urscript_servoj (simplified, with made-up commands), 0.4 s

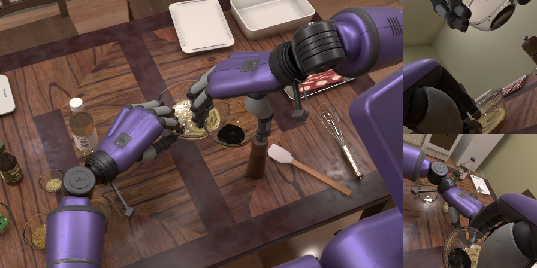R joints 88 8 -73 108 59 -81 45, 610 187 282, 4 1 -100, 63 77 3, 126, tips 25 6 218, 37 158 220, 7 159 219, -22 155 213, -46 151 192. L joints 21 43 -18 95 120 -45 -74, 780 285 87, 37 -64 -67, -34 58 -74, 2, tips 26 -66 218, 36 -97 220, 7 -92 219, -22 -103 213, -48 -92 191. Torso joints 404. Camera -104 537 1306, 56 -21 -80, -35 -94 0
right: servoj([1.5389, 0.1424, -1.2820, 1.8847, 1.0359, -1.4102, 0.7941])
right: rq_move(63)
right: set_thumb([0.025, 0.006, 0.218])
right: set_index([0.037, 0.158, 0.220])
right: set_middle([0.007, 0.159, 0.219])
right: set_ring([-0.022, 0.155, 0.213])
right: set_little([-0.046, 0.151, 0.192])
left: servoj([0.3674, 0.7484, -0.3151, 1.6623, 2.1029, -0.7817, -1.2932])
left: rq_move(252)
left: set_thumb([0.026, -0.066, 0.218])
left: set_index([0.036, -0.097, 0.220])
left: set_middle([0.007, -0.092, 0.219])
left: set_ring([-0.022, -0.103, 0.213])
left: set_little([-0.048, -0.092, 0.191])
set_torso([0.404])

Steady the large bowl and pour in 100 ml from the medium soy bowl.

right: servoj([1.5558, 0.0636, -1.3067, 2.0284, 1.0125, -1.5481, 1.0214])
right: rq_move(86)
right: set_thumb([0.026, 0.023, 0.218])
right: set_index([0.037, 0.148, 0.220])
right: set_middle([0.007, 0.153, 0.219])
right: set_little([-0.048, 0.157, 0.190])
left: servoj([0.3632, 0.7462, -0.3114, 1.6628, 2.1051, -0.7799, -1.2981])
left: rq_move(255)
left: set_thumb([0.026, -0.074, 0.215])
left: set_index([0.036, -0.089, 0.217])
left: set_middle([0.007, -0.089, 0.217])
left: set_ring([-0.021, -0.102, 0.212])
